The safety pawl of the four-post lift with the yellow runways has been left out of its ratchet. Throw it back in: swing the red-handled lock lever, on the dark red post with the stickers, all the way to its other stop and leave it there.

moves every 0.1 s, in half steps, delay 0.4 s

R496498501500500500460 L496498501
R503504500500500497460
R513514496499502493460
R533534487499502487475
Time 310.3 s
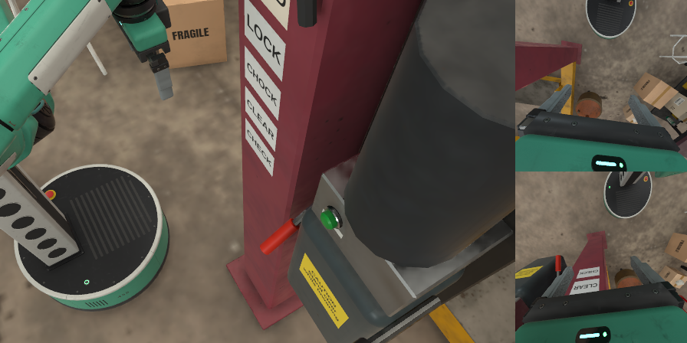C562 R461645375500600501449499586110e409612300 L451650476499600500449500586110e377610530

R550554479497504480500
R561568473496506473500e513534476
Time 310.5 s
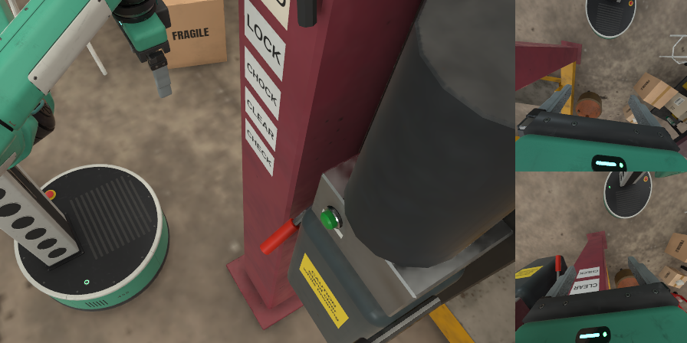C562 R461645375500600501449499586089e409612300 L451649476499600500449500586110e377610530

R565574469497506469500e509538472
R562576466496506467500e509544469
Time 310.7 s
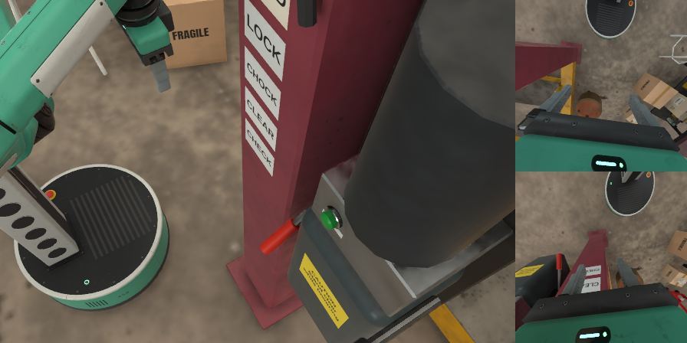C562 R464649374505600500450502586053e411614299 L451649476499600500449500586110e378610530

R558576462496506467500e506548469
R554576458496506467500e500550469
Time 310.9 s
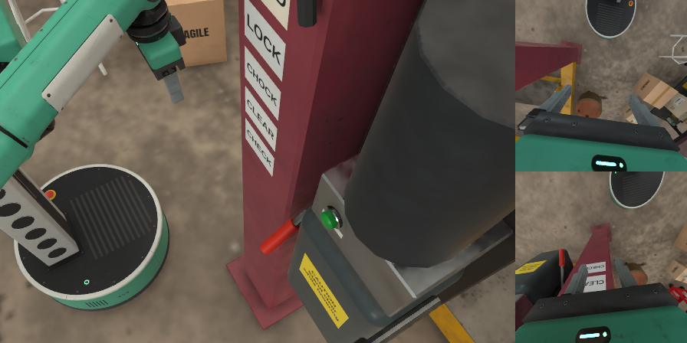C562 R471657371513599498452508587053e412618296 L451650476499600500449500586110e378610530

R551576455496506467500e494550469
R547576451496506467500e484542473
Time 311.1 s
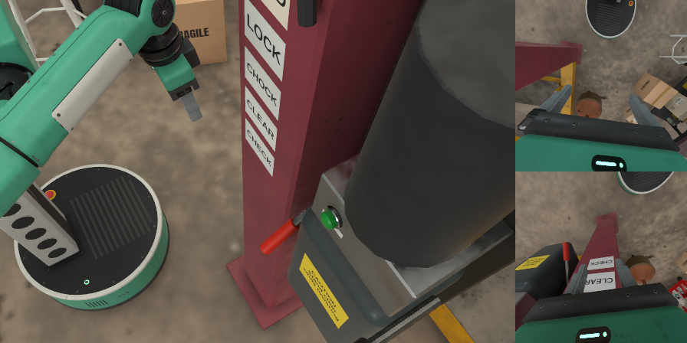C562 R477663368522598497454513588053e412620294 L451649476499600500449500586110e378610530

R544580448494506466500e476530479
R538578445494508466500
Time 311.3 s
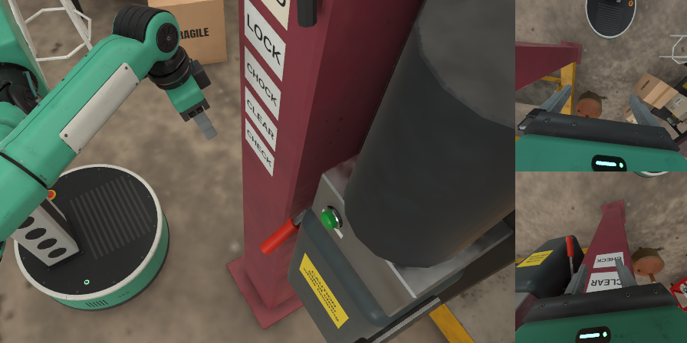C562 R485674363535593495459521589053e413628289 L451649476499600500449500586110e377610530

R531576443496508467500
R527574439496506467500
